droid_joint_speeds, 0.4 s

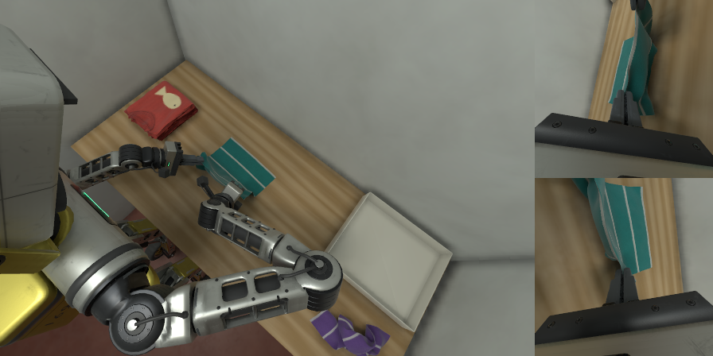R joints 93 43 -125 139 -153 67 24, 363 -114 886, 54 18 -82, 84 -3 55, 2. L joints -15 21 -25 133 -164 50 -74, 367 58 875, 69 -52 -51, -58 2 -81, 2. Torso joints 423. Base. Camera 216 -298 1653, 31 17 -94, 64 -77 8

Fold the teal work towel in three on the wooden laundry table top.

[0.00, 0.00, 0.00, 0.03, 0.06, 0.00, 0.00, 0.97, -0.12, -0.08, 0.06, 0.05, 0.01, 0.02, -0.13, 0.96, 0.000, 0.000, 0.000, 0.000]
